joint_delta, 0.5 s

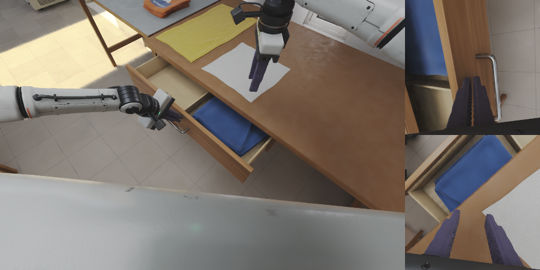R joints 86 18 -83 65 84 -94 -43, 570 -113 283, 0 -1 -100, 100 0 0, 45. L joints 68 44 -103 94 55 -34 -63, 536 145 98, 41 -34 -85, -66 53 -53, 5. Torso joints 377. Base. Head 6 60. Camera 136 7 674, 50 5 -87, 10 -100 0

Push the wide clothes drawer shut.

R500500500499500500499500 L497425514407525527478503 B500500500
